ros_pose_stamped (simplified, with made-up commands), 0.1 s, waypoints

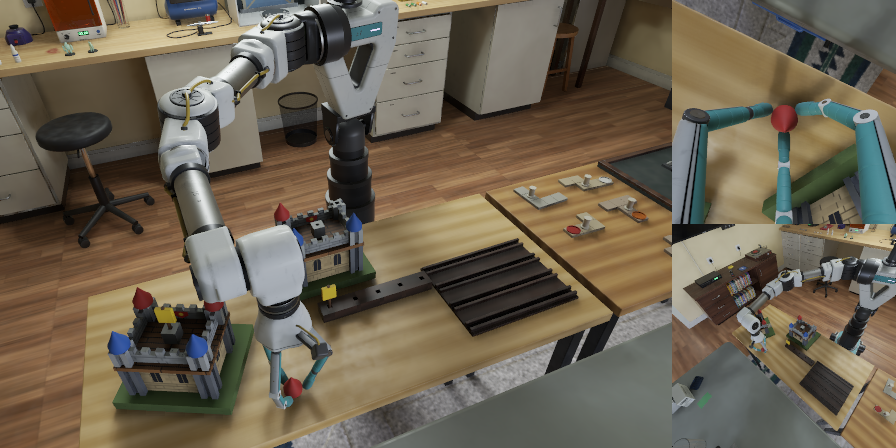R 637 -516 19, 0 0 -100, -27 -96 0, 31, tips 0 -22 199, 19 11 199, -19 11 199. Base. Camera 1082 -665 720, -69 38 -61, 51 86 -4
pose: {position: {x: 0.6368, y: -0.5159, z: 0.0189}, orientation: {x: -0.991, y: 0.137, z: -0.001, w: 0.001}}
gripper: {position: 0.0313}
thumb: {thumb_x: 0.0000, thumb_y: -0.0219, thumb_z: 0.1992}
index: {index_x: 0.0190, index_y: 0.0111, index_z: 0.1992}
middle: {middle_x: -0.0192, middle_y: 0.0111, middle_z: 0.1994}
base: {forward: 0.0000, left: 0.0000, turn_left: 0.000}

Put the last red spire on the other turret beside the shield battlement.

pose: {position: {x: 0.6367, y: -0.5155, z: 0.0184}, orientation: {x: -0.992, y: 0.130, z: -0.001, w: -0.001}}
gripper: {position: 0.0144}
thumb: {thumb_x: 0.0000, thumb_y: -0.0179, thumb_z: 0.1992}
index: {index_x: 0.0150, index_y: 0.0091, index_z: 0.1992}
middle: {middle_x: -0.0152, middle_y: 0.0091, middle_z: 0.1995}
base: {forward: -0.0001, left: -0.0007, turn_left: 0.000}
